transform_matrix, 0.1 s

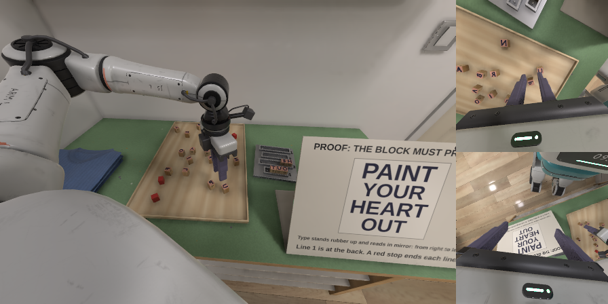R 343 -146 378, 0 0 -100, 0 100 0, 128. L 395 249 78, 2 -1 -100, -48 -88 0, 31. Base. Head 34 43. Camera 139 47 464, 61 41 -68, 56 -83 0
right matrix: -1.000 0.000 -0.001 0.343 0.000 1.000 0.001 -0.146 0.001 0.001 -1.000 0.378; gripper: 0.128
left matrix: 0.878 -0.479 0.016 0.395 -0.479 -0.878 -0.007 0.249 0.018 -0.002 -1.000 0.078; gripper: 0.031
base: 0.000 0.000 0.000
head: 0.591 0.743

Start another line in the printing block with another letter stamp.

right matrix: -1.000 0.000 0.000 0.343 0.000 1.000 0.000 -0.146 0.000 0.000 -1.000 0.377
left matrix: 0.920 -0.393 0.005 0.373 -0.393 -0.920 -0.003 0.268 0.006 0.001 -1.000 0.074
head: 0.588 0.742
